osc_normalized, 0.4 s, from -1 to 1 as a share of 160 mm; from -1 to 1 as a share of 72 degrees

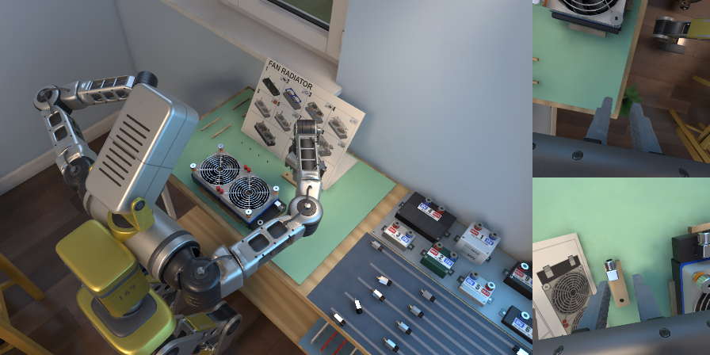R 571 -99 874, -1 0 -100, -100 5 1, 31. L 332 301 968, 0 0 -100, -100 4 0, 24. Base. Camera -138 -571 1938, 46 41 -79, 66 -75 0

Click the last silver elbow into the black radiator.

[0.061, 0.002, -0.075, 0.000, 0.000, 0.000, 0.44, 0.000, 0.000, 0.000, 0.000, 0.000, 0.000, 0.56, 0.000, 0.000, 0.000]
